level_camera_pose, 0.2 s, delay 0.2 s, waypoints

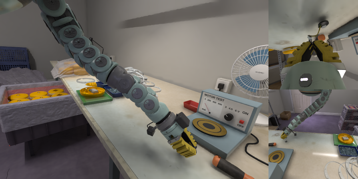R 193 280 323, 71 64 -29, 44 -9 89, 0. Camera 335, 2 31 95, 100 -8 0
R548570331571564471544491589000

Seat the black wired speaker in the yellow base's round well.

R548569331571564471545491589000
